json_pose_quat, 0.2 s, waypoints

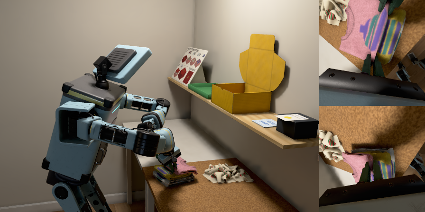R 450 -9 901, 24 34 -91, -74 -55 -40, 9. L 372 91 903, 41 11 -90, -71 -58 -39, 8. Base. Camera 512 -1498 1636, -9 96 -25, 99 10 1
{"right": {"position": [0.450, -0.009, 0.901], "rotation": [0.209, -0.879, 0.428, -0.035], "gripper": 0.009}, "left": {"position": [0.372, 0.091, 0.903], "rotation": [0.143, -0.873, 0.435, -0.166], "gripper": 0.008}, "base": [0.000, 0.000, 0.000]}

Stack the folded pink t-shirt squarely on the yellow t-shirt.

{"right": {"position": [0.442, -0.016, 0.896], "rotation": [0.211, -0.878, 0.428, -0.036], "gripper": 0.006}, "left": {"position": [0.364, 0.086, 0.897], "rotation": [0.144, -0.873, 0.436, -0.167], "gripper": 0.006}}
